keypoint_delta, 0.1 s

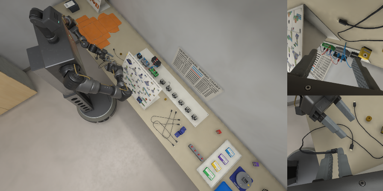R -255 1332 779, -21 78 59, 85 -14 50, 12. L -258 1393 888, 84 48 -23, 10 27 96, 72. Base. Camera 2284, 6 94 32, 100 -6 0

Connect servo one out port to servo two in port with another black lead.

R469509484513512484494519470 L496519478504486521505512516 B500500500
